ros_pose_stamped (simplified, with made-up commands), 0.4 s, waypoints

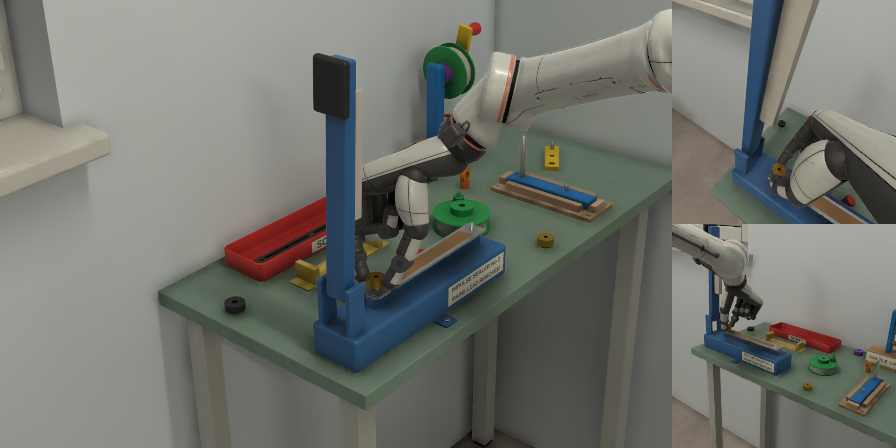R 543 -134 99, 4 34 -94, 99 -12 0, 10, tips 22 42 177, 22 84 178, 9 64 91, -14 60 81, -31 59 74. Camera 23 1018 831, 40 -79 -46, -90 -43 -4
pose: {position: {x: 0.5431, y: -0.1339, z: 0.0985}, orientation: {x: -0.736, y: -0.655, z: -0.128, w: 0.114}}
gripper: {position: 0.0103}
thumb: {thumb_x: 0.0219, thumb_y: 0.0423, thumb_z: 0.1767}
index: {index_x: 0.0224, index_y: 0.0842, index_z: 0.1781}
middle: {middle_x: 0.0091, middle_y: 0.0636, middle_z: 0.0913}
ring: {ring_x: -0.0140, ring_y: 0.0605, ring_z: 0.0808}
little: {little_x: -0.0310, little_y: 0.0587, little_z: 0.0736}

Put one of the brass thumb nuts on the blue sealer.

pose: {position: {x: 0.5406, y: -0.1338, z: 0.0955}, orientation: {x: -0.824, y: -0.540, z: -0.144, w: 0.097}}
gripper: {position: 0.0000}
thumb: {thumb_x: 0.0229, thumb_y: 0.0493, thumb_z: 0.1747}
index: {index_x: 0.0226, index_y: 0.0801, index_z: 0.1771}
middle: {middle_x: 0.0091, middle_y: 0.0627, middle_z: 0.0931}
ring: {ring_x: -0.0140, ring_y: 0.0595, ring_z: 0.0828}
little: {little_x: -0.0300, little_y: 0.0577, little_z: 0.0756}
